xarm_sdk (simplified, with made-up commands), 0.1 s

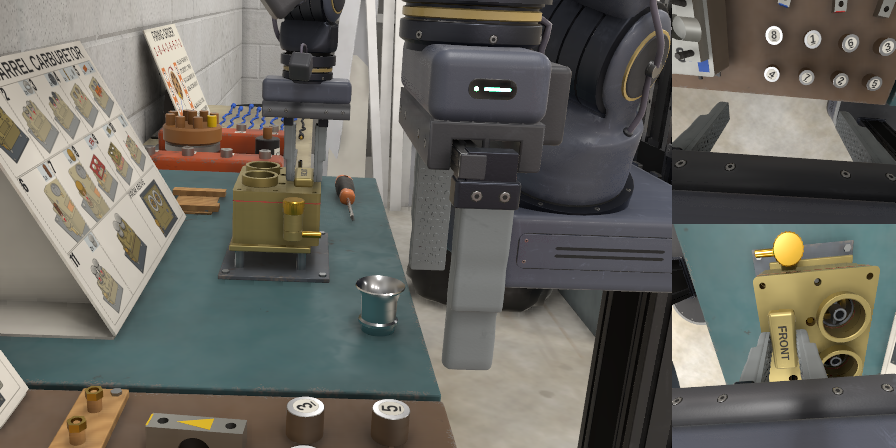R 338 -22 902, 0 0 -100, 100 0 0, 25. L 260 587 988, 0 0 -100, 0 -100 0, 110. Base. Camera 331 936 1128, -4 -95 -30, -100 3 5
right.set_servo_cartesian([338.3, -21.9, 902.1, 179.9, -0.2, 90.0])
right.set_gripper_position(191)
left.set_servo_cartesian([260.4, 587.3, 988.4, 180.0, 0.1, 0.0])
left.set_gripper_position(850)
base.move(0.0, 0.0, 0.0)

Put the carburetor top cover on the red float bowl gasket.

right.set_servo_cartesian([337.8, -21.6, 901.6, 180.0, -0.2, 90.0])
right.set_gripper_position(268)
left.set_servo_cartesian([260.3, 587.3, 988.4, 180.0, 0.1, 0.0])
base.move(0.0, 0.1, 0.0)
